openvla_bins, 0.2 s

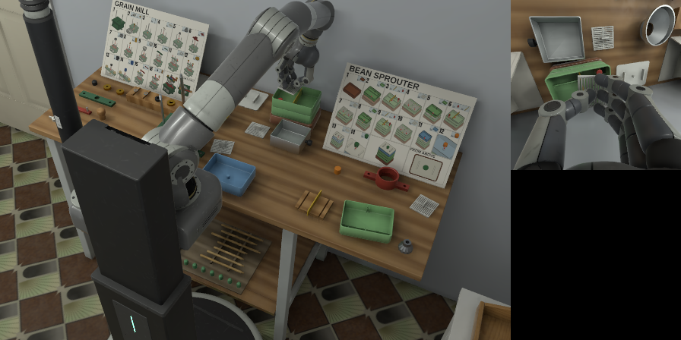R 124 -305 1872, -23 59 77, -80 -57 20, 0, tips 0 -12 175, 30 6 177, 0 11 178, -30 7 177. Base. Camera 1282, 2 -71 -70

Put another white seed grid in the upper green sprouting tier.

126 125 148 130 107 111 0 128 128 128 128 128 128 128 128 128 128 128 128 128 128 128
